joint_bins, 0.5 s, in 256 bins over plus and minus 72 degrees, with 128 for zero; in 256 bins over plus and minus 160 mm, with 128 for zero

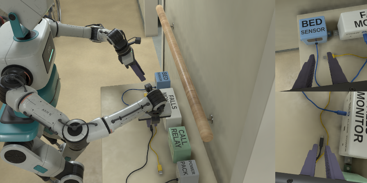R joints 72 39 -65 69 96 -87 -68, 562 -203 67, -3 43 -90, 100 7 0, 19. L joints 65 22 -59 104 45 -105 65, 541 87 110, 44 1 -90, 4 -100 1, 32. Torso joints 273. Base. Camera 487 -1132 1026, 2 77 -64, 100 -6 -4

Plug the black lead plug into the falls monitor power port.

128 128 128 128 128 128 128 38 125 151 136 142 138 130 121 64 128 128 128 128
